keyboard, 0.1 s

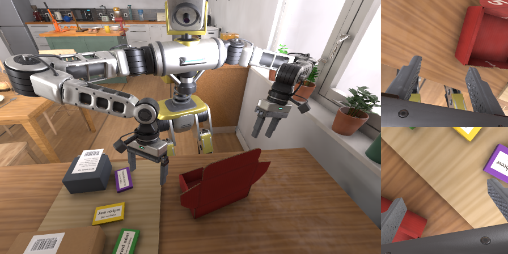R -133 440 352, -9 97 -21, -90 1 44, 108. L 258 379 479, -21 96 -20, -89 -27 -37, 60. Base. Camera 564, 0 59 81, 100 -1 0

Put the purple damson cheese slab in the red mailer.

R> a8 r1 w7 i1 e4 l1
